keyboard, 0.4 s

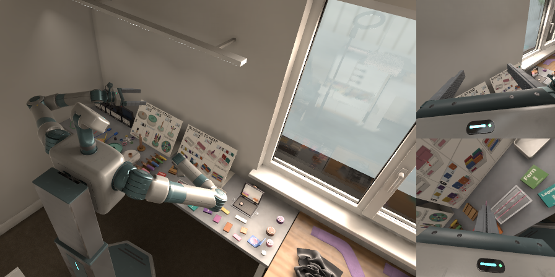R -30 1429 1284, 11 89 44, 4 44 -90, 2. L -321 1004 1504, 90 18 39, 40 0 -92, 128. Base. Camera 1560, 6 65 75, 100 -9 0

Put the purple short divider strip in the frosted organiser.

R> d6 s18 k3 q19 l15 x2
